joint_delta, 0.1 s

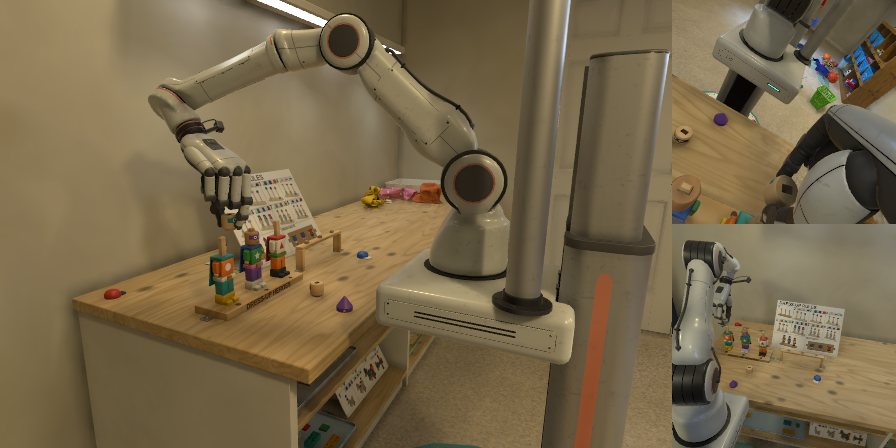R joints -15 37 72 -38 135 150, 549 155 217, -1 -1 -100, -99 10 1, 16, tips 22 40 176, 22 91 178, 9 64 89, -14 60 80, -31 59 73. Torso joints 491. Base. Camera -113 870 415, 47 -86 -21, -88 -48 0

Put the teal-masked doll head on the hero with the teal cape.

R517524462541487560485t501511497i501489497m500500500r500500500l501500500 B500500500
